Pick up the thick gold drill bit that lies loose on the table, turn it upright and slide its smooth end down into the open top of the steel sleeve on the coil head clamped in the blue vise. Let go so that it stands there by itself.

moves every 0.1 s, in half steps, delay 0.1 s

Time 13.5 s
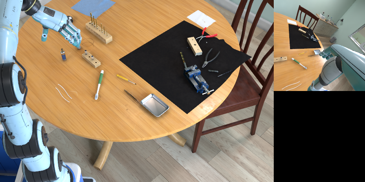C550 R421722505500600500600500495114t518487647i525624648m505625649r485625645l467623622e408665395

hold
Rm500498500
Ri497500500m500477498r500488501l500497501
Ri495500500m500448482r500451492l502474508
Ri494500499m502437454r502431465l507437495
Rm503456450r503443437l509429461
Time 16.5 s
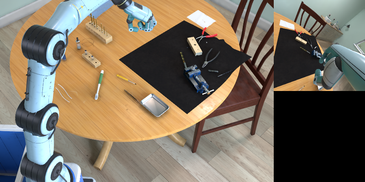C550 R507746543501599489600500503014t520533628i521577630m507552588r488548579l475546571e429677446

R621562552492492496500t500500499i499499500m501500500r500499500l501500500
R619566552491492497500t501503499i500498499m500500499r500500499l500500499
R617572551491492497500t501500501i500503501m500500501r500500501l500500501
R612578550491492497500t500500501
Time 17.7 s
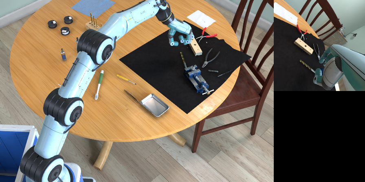C550 R552788563505597474599499515012t520535628i521577630m507552588r488548578l474546571e460711480

R509560503
R503534501
hold
hold
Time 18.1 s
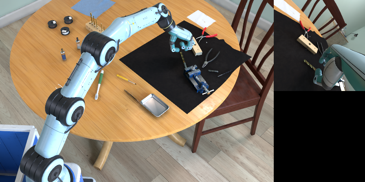C550 R553796563505596474599499516012t520535628i521577630m507552588r488548578l474546571e461714481

hold
hold
R508516499t500502500i500498500
R515534500t500502499i500498499
R516550499500502500500t501507497i501494497m500500498r500500498l501500498
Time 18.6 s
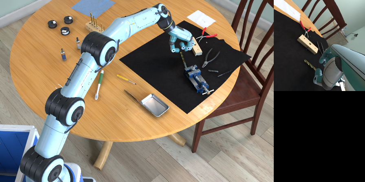C550 R553796564506597475599498516012t520535628i521577630m507552588r488548578l474546571e461714482

R513556500t500502500i500498500m500500501r500500501l501500500
R508552499t500502499i500497499m500500499r500500499l500500499
R504544499t499497502i499501502m500500501r500500501l500500501
R502532499t500499500i500499500
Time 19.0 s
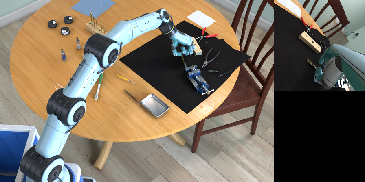C550 R556806564505597474599499515005t521539627i521573629m508552587r488548578l475546570e464719484

R500526500t500499501i500501501
R500520500
R500516500
hold
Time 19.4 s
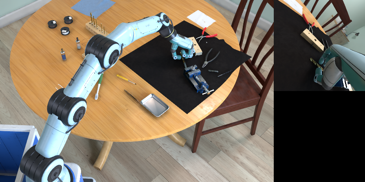C550 R556809564505597474599498515007t521538628i521574630m508552588r488548579l475546571e464720484

hold
hold
Rt500504500i500497500
Rt500505500i500495500
hold
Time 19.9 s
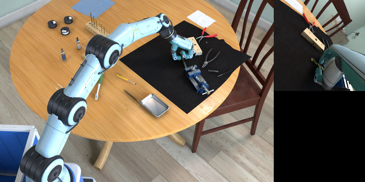C550 R556810564506597475599498515006t521539628i521573629m508552588r488548579l475546571e464721484

Rt500503500i501495500
Rt500502500i501495500
Rt500502500
Rt500503500i500495500
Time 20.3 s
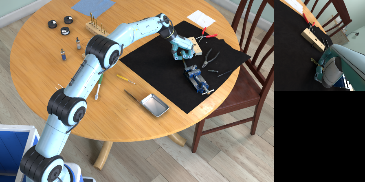C550 R556810564506597475599498515000t521544628i522568630m508552588r488548579l475546571e464721484

Rt500500499i500499500
Rt500503498i500496498m500500499r500500499l500500499
Rt501505497i501494497m500500496r500500496l501500497
hold
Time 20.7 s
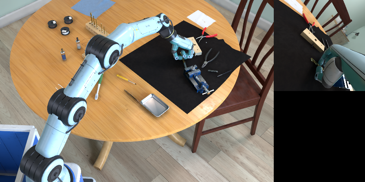C550 R556810564506597475599498515000t521544627i522567630m508552587r488548578l474546570e464721484

Rm500500496r500500496l501501497
Rm500500496r500500497l501501497
Rm500500496r500500497l501501497
Rm500500496r500501497l500501497
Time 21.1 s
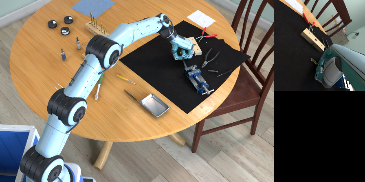C550 R556810564506597475599498515000t521544628i522567630m508552582r488548574l475547567e464721484

Rm500500496r500501497l500500497
hold
R497502499m500501497r500501497l500501497
R497496499
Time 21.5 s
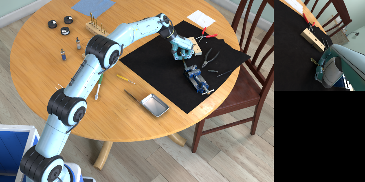C550 R556810564506597475599498515000t521544628i522567630m508552577r489548570l475548563e464721484

R497488499
R500476500i501495498m500501499r499502499l500501499
R502462499t500503499i500497499m500501500l500501500
R501448497502500499500t500502499m500500502r499501501l501500502
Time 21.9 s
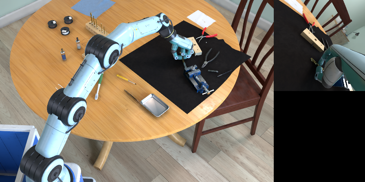C550 R556808564505597475599498515000t521544628i522566630m508553575r488550567l474550561e464719484

R501428491507498502500m500499504r500499503l501499503
R503404484515494508500m500499504r500499503
R507390475525492513500l500499502
R507392470535490516500t500503498
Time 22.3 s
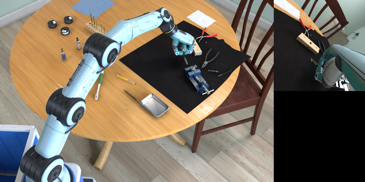C550 R556797562504598479599500516000t521544628i522566630m508552579r488550570l474549563e463712478

R510402465540488519500t501504498i501497498
R509418463542486520500i501496498m500500499r500501499l501500499
R511430463544486520500t501505498m500501497r500501498l501501498
R509440463546486521500i501495497r500501497
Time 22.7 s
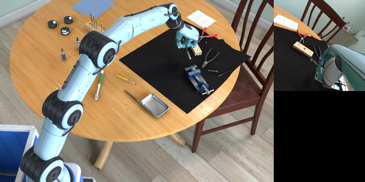C550 R557782558494600500597506524000t521544628i522566630m508552579r488550570l474548564e463700464

R510448465546486521500m500501497r500501497l500501498
R512454465546486521500
R512460465546488519500
R512464465546488519500
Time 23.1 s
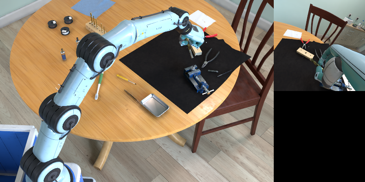C550 R558775554483596520594510532000t521544628i522566630m508554575r488551567l474550561e463695455

R512468465546486521500
R512472465545486522500
R514476466546486521500
R513478467546486521500
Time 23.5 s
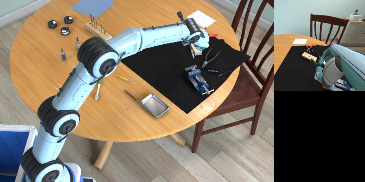C550 R559769550470586541590511542000t521544628i522566630m508554575r488551567l474550561e466692446

R513484467546486521500
R511486469546486521500e540512468
R513488469546486521500
R513492469546486521500
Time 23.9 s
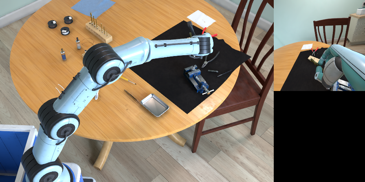C550 R560765545457570557585510551000t521544628i522566630m508554575r488551567l474550561e471693440

R513498467546486521500
R511500467546486521500
R513510467546486521500
R512520465545486522500
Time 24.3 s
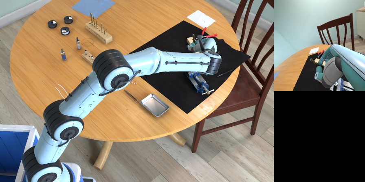C550 R562763540444546569579505560000t521544628i522566630m508554575r488551567l474550561e481699436

R511528469537488518500
R507534475525492513500
R503530484
R501526491508498504500
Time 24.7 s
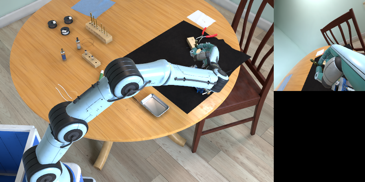C550 R563766536437529572576501565000t521544628i522566630m508554575r488551567l474550561e487705435

R501520496
hold
hold
hold
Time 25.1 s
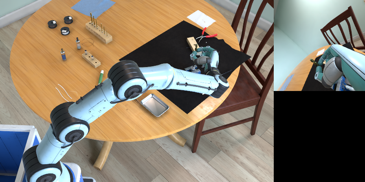C550 R563769535436526573575500566000t521544628i522566630m508554575r488551567l474550561e489707435

hold
R499502498
R499506498
R499510498
R499512498
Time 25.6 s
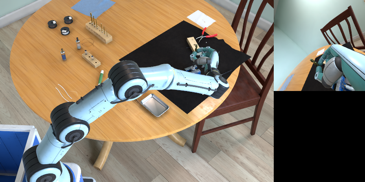C550 R563770535436526573575500566000t521544628i522566630m508554575r488551567l474550561e489707435

R500512500
R500512500
hold
hold
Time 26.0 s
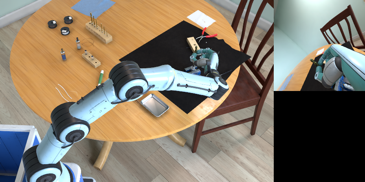C550 R563772535436526573575500566000t521544628i522566630m508554575r488551567l474550561e490708436

hold
hold
hold
R500502500
R500504500
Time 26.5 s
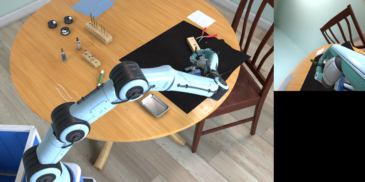C550 R563772535436526573575500566000t521544628i522566630m508554575r488551567l474550561e490709436

R500508500
R500508500
hold
hold
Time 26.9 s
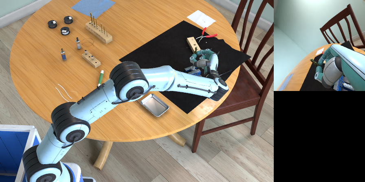C550 R563773535436526573575500566000t521544628i522566630m508554575r488551567l474550561e490709436

hold
hold
Rt501506497m500500499l500500499
hold
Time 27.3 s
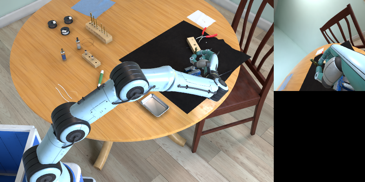C550 R563774535436526573575500566000t521544628i522566630m508554575r488551567l474550561e490709436

hold
Rt500504498i500497499
Rt500503498i500498499m500500502r500500501l501500501
Rm500499504r500499502l501499503
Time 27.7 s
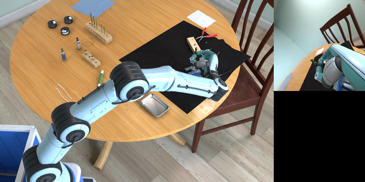C550 R563774535436526573575500566000t521544628i522566630m508554574r488551567l474550560e490709436

Rt501503499m500499504r500499503
Rm500499503r500499503l501499503
Rm500500502
hold
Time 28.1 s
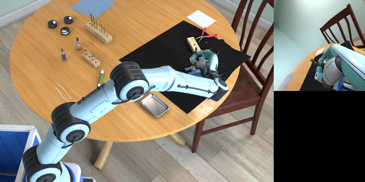C550 R563774535436526573575500566000t521544628i522566630m508552579r488550571l475548564e490709436

hold
hold
R497502499
R497506499
R497508499
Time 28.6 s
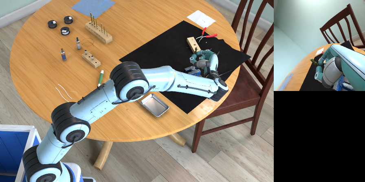C550 R563774535436526573575500566000t521544628i522566630m508553580r488550571l475548564e490709436

R500510500
R500508500
R500506500
R500504500
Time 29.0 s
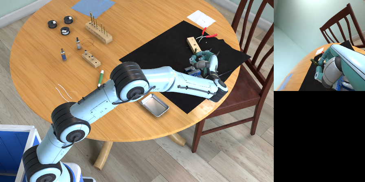C550 R563775535436526573575500566000t521544628i522566630m508553580r488550571l475548564e491710436

R500504500
Rm500500501
Rt499503498
Rt500504498i501496498m500500499r500500499l500500499
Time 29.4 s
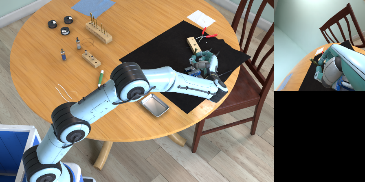C550 R563775535436526573575500566000t522544628i522566630m508553580r488550571l475548564e491710436

Rm500500497r500500498
Rt500505498r500501497l500501498
Rm500501497l500501498
R500502500t499504498i500497498
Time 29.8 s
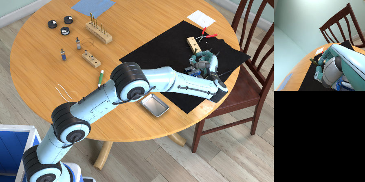C550 R563776535436526573575500566000t522544628i522566630m508553577r488550569l474549563e491710436

R500504500i500496498
hold
Rt500505497i501495498r499500499
Rm500500499r499501499l500501499
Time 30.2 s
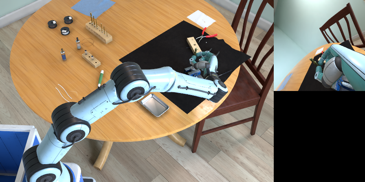C550 R563776535436526573575500566000t521544628i522567630m508554576r488551568l474549562e491710436

hold
Rr500501499
hold
Rt500504498i501497498
Rt500501500i500499500
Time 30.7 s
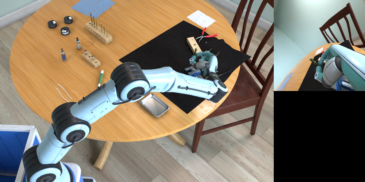C550 R563776535436526573575500566000t521544628i522566630m508554575r488552567l474550561e491710436

Rt500499500i500501500
hold
Rt500498500i500502500
Rt499496500i499505500m500499505r500498504l501498503
